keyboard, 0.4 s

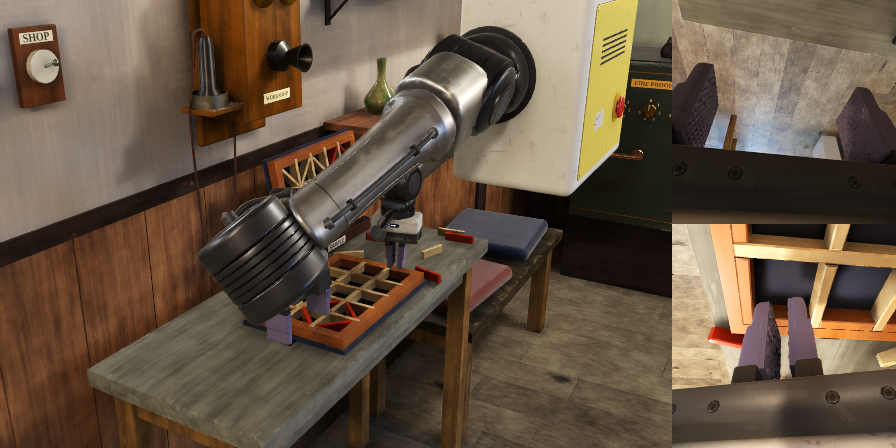R 123 608 1408, 0 100 0, -96 0 28, 11. L -58 529 1000, 1 100 1, 52 -1 85, 94. Camera 668, 0 35 94, 100 1 0

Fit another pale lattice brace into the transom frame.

R> d45 w75 e14
